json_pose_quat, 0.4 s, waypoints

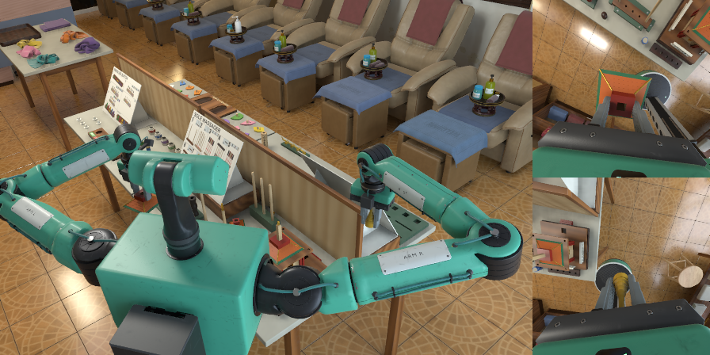R 448 -364 1284, 1 0 -100, -30 -95 0, 25. L 445 360 1281, 0 0 -100, -29 -96 0, 39. Base. Camera -606 -414 2166, 78 26 -57, 27 -96 -7
{"right": {"position": [0.448, -0.364, 1.284], "rotation": [0.001, -0.988, 0.152, -0.003], "gripper": 0.025}, "left": {"position": [0.445, 0.360, 1.281], "rotation": [0.001, -0.989, 0.147, 0.000], "gripper": 0.039}, "base": [0.000, 0.000, 0.000]}

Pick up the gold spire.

{"right": {"position": [0.449, -0.363, 1.284], "rotation": [0.000, -0.988, 0.152, -0.003], "gripper": 0.019}, "left": {"position": [0.446, 0.360, 1.281], "gripper": 0.031}, "base": [0.033, 0.125, -0.191]}
